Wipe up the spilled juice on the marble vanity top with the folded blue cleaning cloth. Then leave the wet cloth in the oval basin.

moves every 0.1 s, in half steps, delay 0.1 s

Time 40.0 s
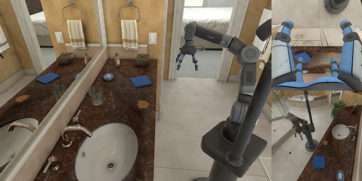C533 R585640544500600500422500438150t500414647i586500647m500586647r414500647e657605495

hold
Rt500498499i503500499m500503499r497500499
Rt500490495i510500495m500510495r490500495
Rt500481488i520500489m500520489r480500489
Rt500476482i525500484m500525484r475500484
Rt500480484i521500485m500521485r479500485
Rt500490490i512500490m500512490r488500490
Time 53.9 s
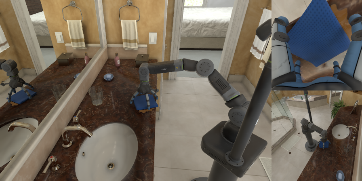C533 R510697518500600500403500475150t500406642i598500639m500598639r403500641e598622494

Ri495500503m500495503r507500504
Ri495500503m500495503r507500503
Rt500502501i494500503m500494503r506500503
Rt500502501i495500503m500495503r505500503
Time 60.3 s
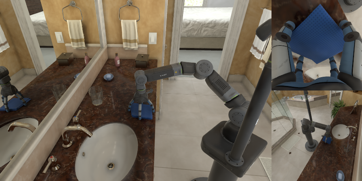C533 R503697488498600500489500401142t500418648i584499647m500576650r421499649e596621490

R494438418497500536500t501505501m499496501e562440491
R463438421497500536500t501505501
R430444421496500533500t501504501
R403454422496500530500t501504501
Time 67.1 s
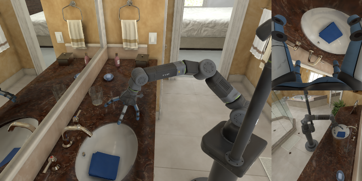C533 R474669452458591496491492401150t500401639i599500639m500599639r402500639e590616476

hold
hold
hold
hold
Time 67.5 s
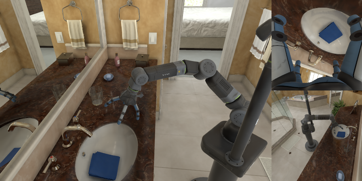C533 R474669452458591496491492401150t500401639i599500639m500599639r402500639e590616476

hold
hold
hold
hold
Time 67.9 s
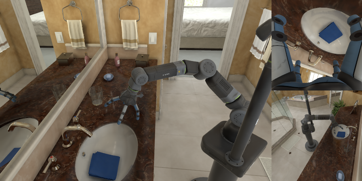C533 R474669452458591496491492401150t500401639i599500639m500599639r402500639e590616476

hold
hold
hold
hold
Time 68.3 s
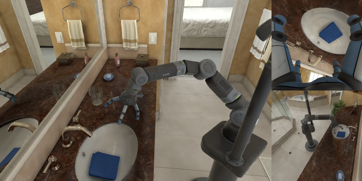C533 R474669452458591496491492401150t500401639i599500639m500599639r402500639e590616476

hold
hold
hold
hold
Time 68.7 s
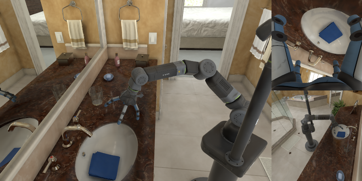C533 R474669452458591496491492401150t500401639i599500639m500599639r402500639e590616476

done
